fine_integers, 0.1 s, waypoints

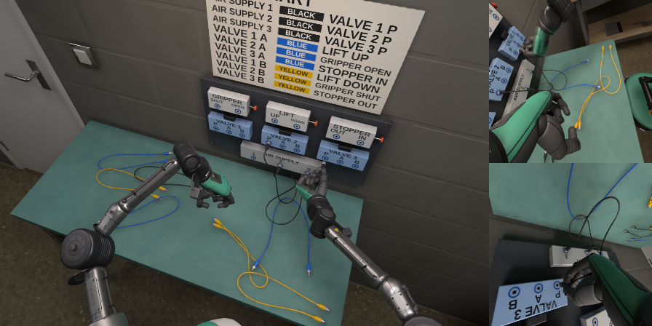R 752 -64 232, 99 -7 12, 14 58 -80, 0, tips 15 40 124, 23 57 125, 6 49 125, -10 41 60, -22 40 54. L 532 211 221, -24 21 -95, -47 83 30, 12, tips 17 -28 106, 18 -67 108, 6 -44 74, -10 -40 66, -21 -39 59. Base. Camera 102 -47 1104, 56 20 -80, 33 -94 -1
75233,-6387,23193,-6304,13632,-8239,0,1539,4044,12386,2338,5742,12505,633,4888,12512,-986,4117,5985,-2161,4025,5449,53185,21069,22060,7635,-28383,-3926,1247,1707,-2771,10642,1764,-6677,10764,606,-4359,7426,-974,-4017,6607,-2148,-3950,5920,0,0,0

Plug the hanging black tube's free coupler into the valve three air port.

75142,-6273,23222,-6427,13727,-8193,0,1546,4323,12281,2312,5668,12412,557,4676,12378,-995,4114,5978,-2127,4014,5430,53144,20975,21999,7680,-28490,-3889,1326,1705,-2708,10628,1811,-6663,10769,602,-4363,7440,-977,-3927,6563,-2103,-3953,5929,81,63,2
